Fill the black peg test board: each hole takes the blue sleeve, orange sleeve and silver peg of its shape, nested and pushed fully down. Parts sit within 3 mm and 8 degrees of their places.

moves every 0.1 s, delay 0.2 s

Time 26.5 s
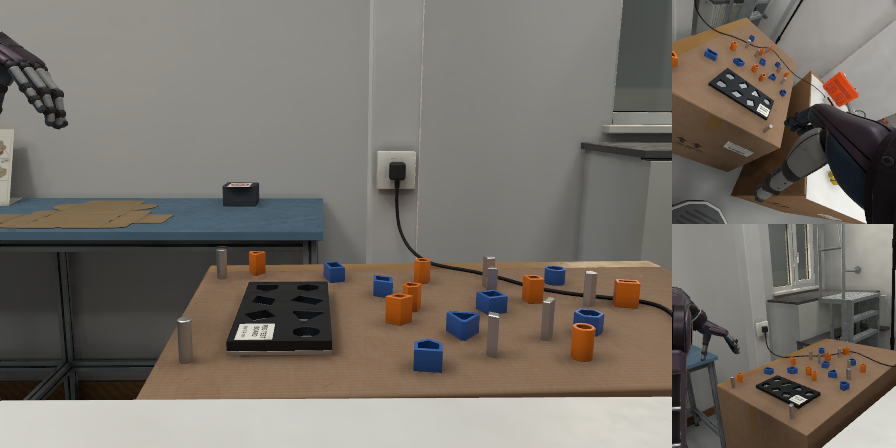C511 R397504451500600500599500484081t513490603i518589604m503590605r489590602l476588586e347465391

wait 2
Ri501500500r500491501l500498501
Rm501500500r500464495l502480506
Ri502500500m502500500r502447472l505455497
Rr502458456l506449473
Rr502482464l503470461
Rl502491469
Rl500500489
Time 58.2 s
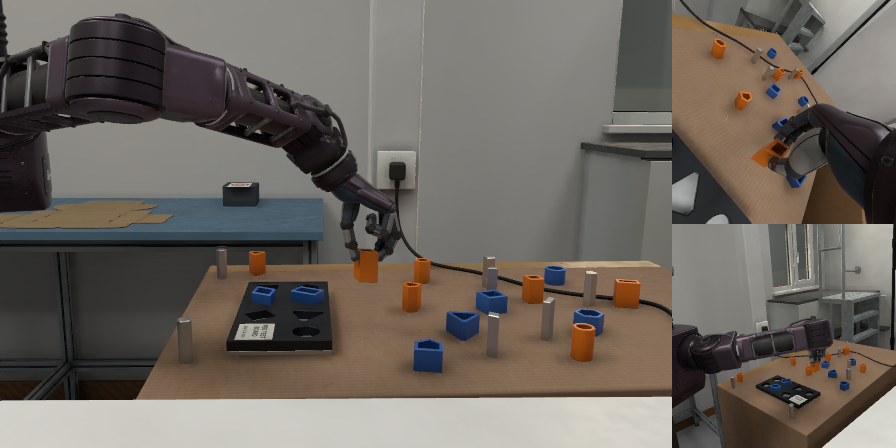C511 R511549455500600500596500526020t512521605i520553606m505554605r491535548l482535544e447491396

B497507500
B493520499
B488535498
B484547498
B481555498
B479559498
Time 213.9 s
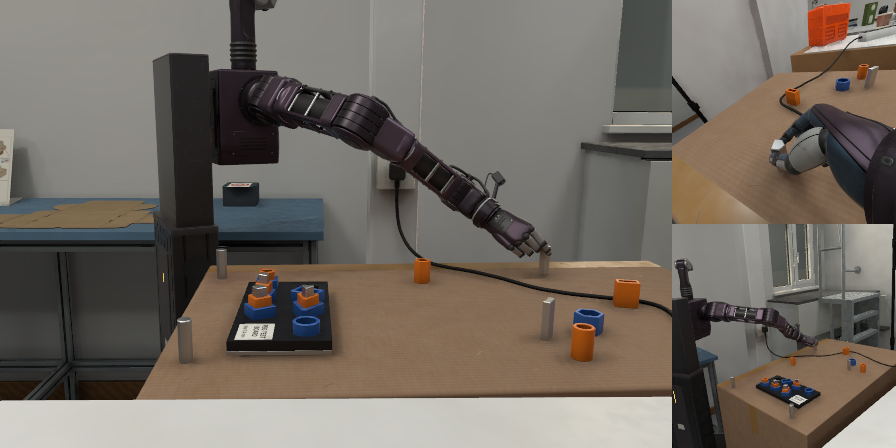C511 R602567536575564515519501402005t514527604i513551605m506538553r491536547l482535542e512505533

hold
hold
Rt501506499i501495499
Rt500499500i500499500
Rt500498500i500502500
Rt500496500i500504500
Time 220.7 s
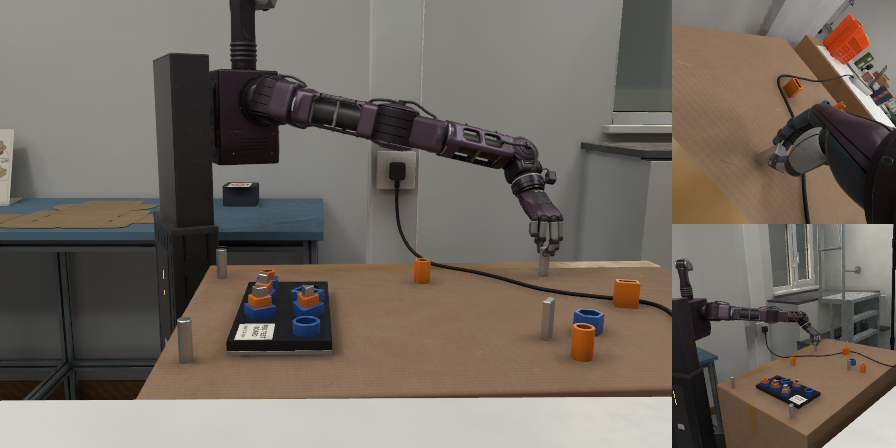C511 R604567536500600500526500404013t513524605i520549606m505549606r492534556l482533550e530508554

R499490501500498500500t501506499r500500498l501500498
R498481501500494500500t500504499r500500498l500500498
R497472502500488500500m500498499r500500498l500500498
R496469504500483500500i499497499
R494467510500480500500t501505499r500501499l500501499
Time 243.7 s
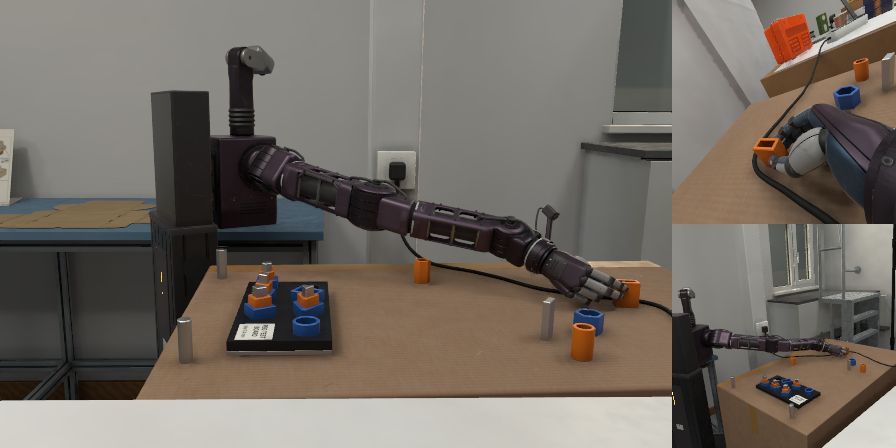C511 R617573490590542491490500400016t512524604i520552605m505553605r492534554l482533549e518546543

R498494501r500500498l500500498
hold
Rm499493497r499500498l500500498
hold
hold
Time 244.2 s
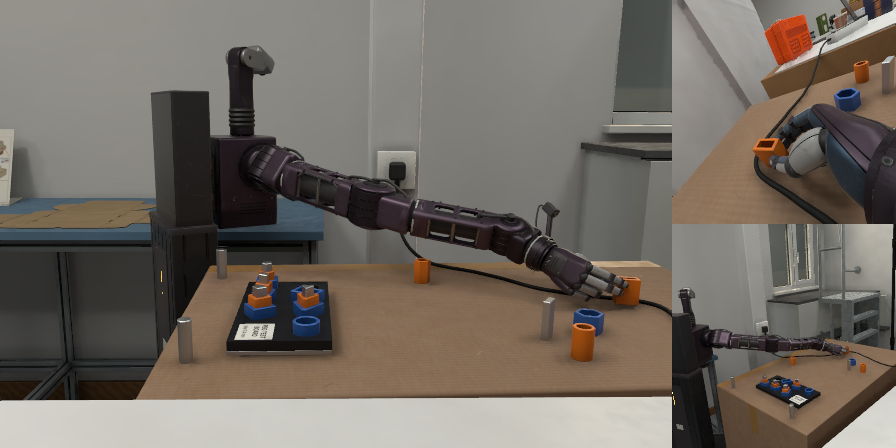C511 R617571490590542491490500400015t512524604i520552606m506552605r492533551l482533546e518546543

R499497502r500501498l500501499
R499493502e502494502
R499486501e502487502
R499479501e502480502
R498473501t503515496r500501499l500501499e500477500
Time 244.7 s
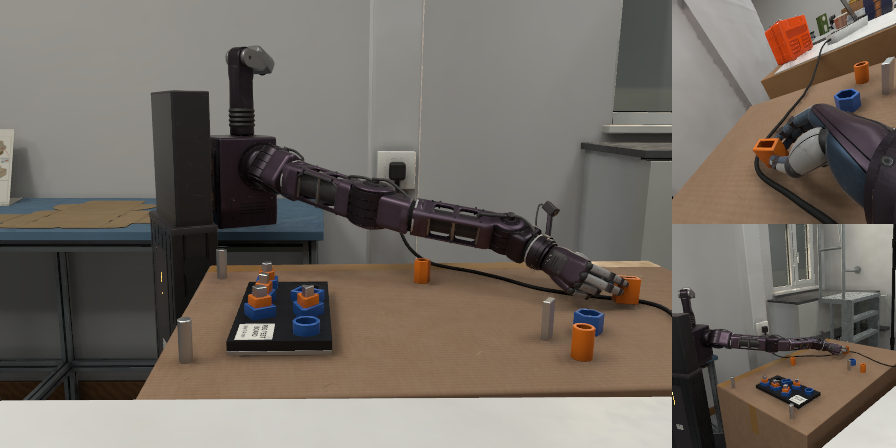C511 R617571490590542491490500400015t512524604i520552606m505552605r492534548l482534544e518545543

R498469501e500474499
R498471501e500474500
R499473502e501475501
R499475502e501477501
R499477502e501478502
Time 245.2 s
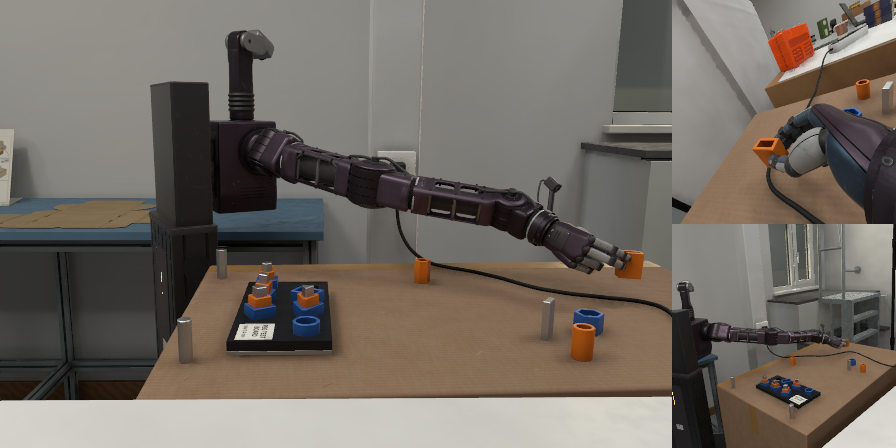C511 R617559490590542491490500400015t513525604i520552606m505552605r492535547l482535543e518534542

R498476501e501477501
R498475501e501477501
R498474501e501476501
R498473502e501476502
R499473502e502475502
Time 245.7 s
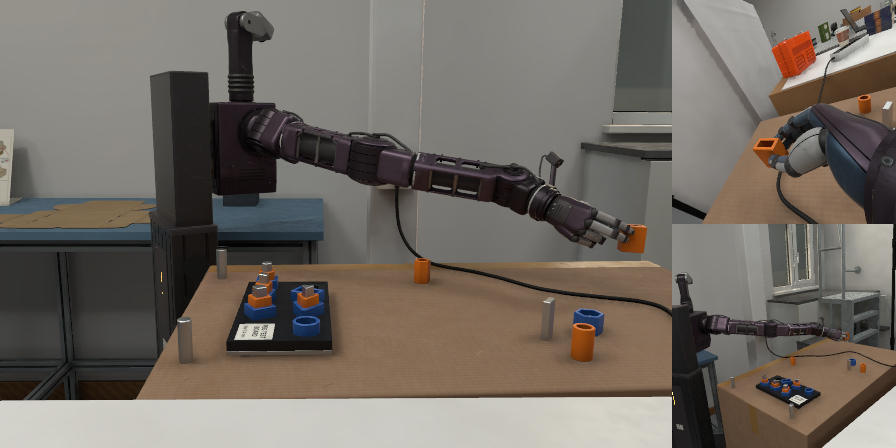C511 R617547490590542491490500400015t513525604i520552606m505552605r492535547l482535543e518523542

R499472502e502474502
R499475501e502475502
R498479501e502479502
R498485501e502483503
hold
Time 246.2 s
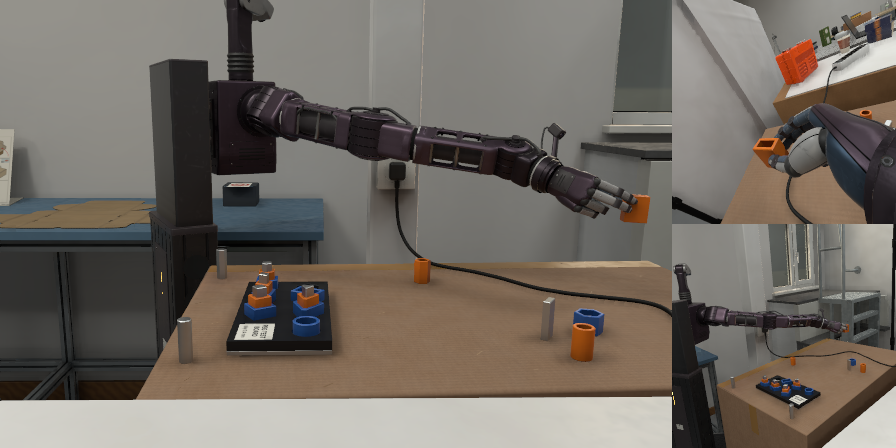C511 R618535490590542491491500400015t513525604i520552606m505552605r492535547l482535543e518510542

hold
hold
hold
hold
hold
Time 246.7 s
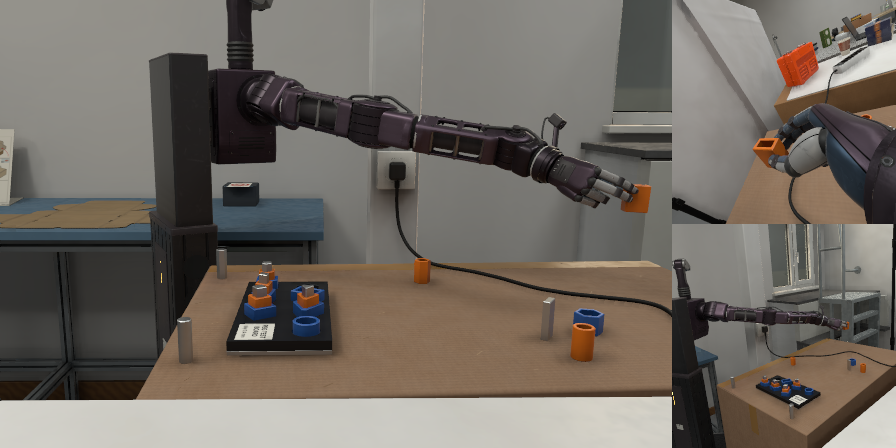C511 R617532490590542491491500400015t513525604i520552606m505552605r492535547l482535543e518506543

R498498512500496500500
R498498524500492500500
R497498539500486500500
R496499549500482500500
R496499556500479500500
R496500559500477500500
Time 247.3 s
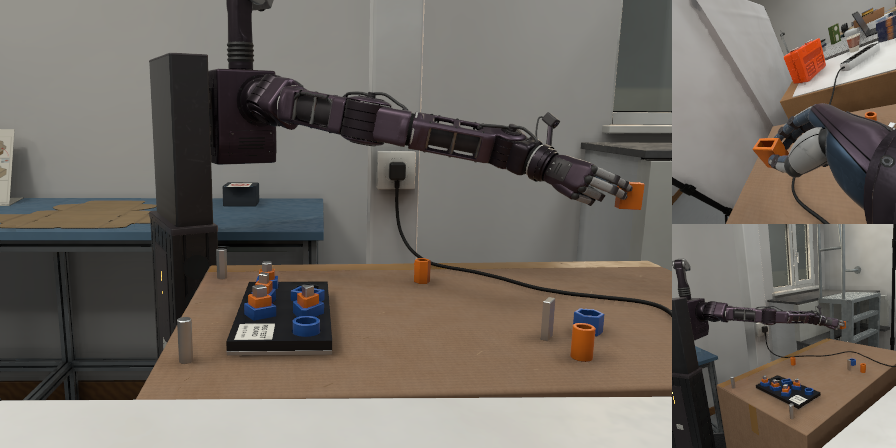C511 R617532500591542502502499400015t513525604i520552606m505552605r492535547l482535543e511502536

R497500561500476500500
R497500561500476501500
R497500561500477501500
R498501560500477500500t501514496i498491497r500501500
R498509558500477500500
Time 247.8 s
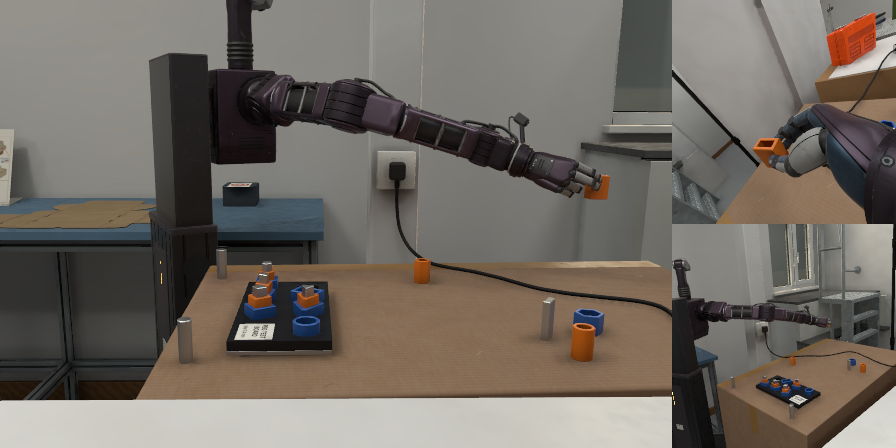C511 R616532525586542530533499406015t513525604i520552606m505552605r492535547l482535543e506498532

R499518554500477500500
R499525539500480500500
R500528525500484500500
R500529515500487500500
R500528509501489500500
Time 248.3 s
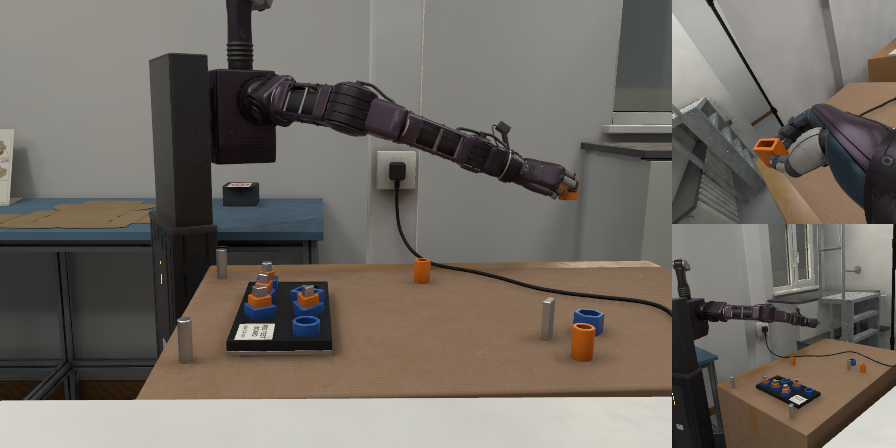C511 R616538551570543558564499423015t513525604i520552606m505552605r492536547l482535543e507500533

R499524503500491500500
R499514500500495500500
hold
hold
hold
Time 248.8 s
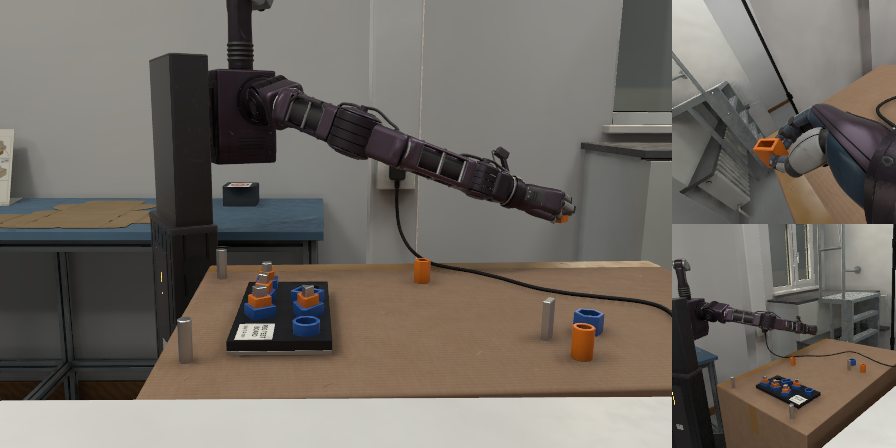C511 R616550555559543569576500435015t513525604i520552606m505552605r492536547l482535543e509511536

hold
hold
hold
R499498500
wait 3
B499500499
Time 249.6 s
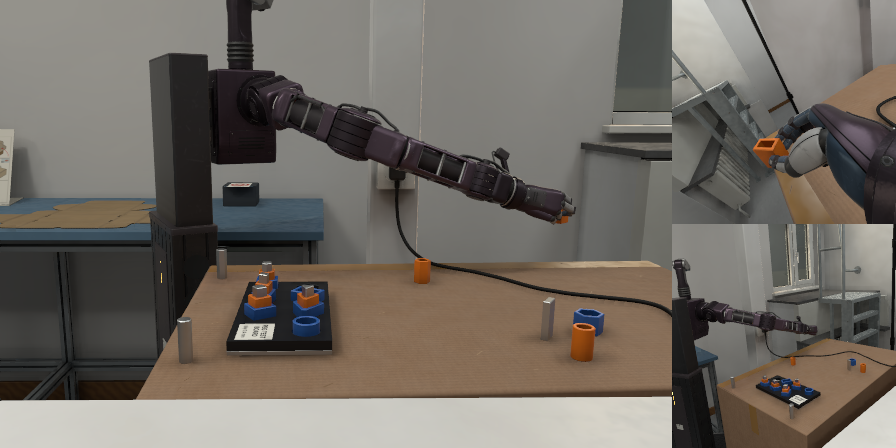C511 R616549555559542569576500435015t513525604i520552606m505552605r492536547l482535543e509511536

B495501490
B488502474
B479503456
B473504443
B469505433
B469505432
